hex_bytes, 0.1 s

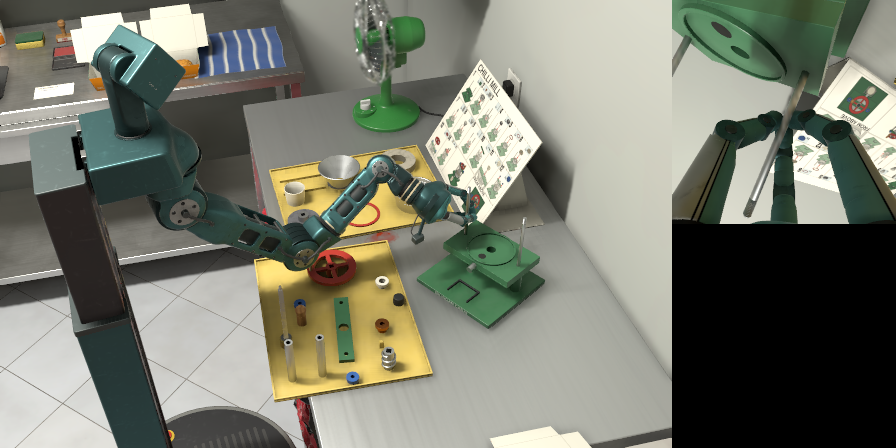R 264 1207 1458, 81 54 23, -25 -4 97, 1, tips 0 -10 154, 9 5 153, -5 3 152. Base. Camera 1356, -3 64 77, 100 4 0

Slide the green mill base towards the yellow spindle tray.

800800800800800800D488007CF80083981B7FF7CB81F7FF800800800
